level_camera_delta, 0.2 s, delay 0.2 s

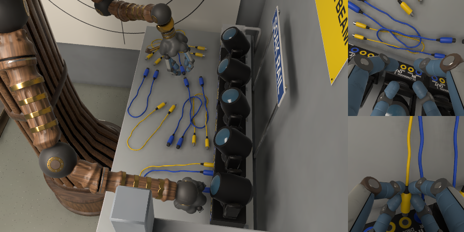R 91 1317 512, 12 94 33, 78 -29 55, 16, tips 0 -15 177, 16 3 177, 2 21 176, -20 -3 176. L 55 1136 1052, 33 94 -14, -77 35 53, 43, tips 0 32 179, 31 0 178, 0 -31 178, -31 0 179. Base. Camera 1391, 1 82 57, 100 -2 0

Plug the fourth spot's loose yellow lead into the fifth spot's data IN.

R503502500500500500485t500507496i487497492m498490495r510504494 L499500500500500500499t500500500i500500500m500500500r499500500
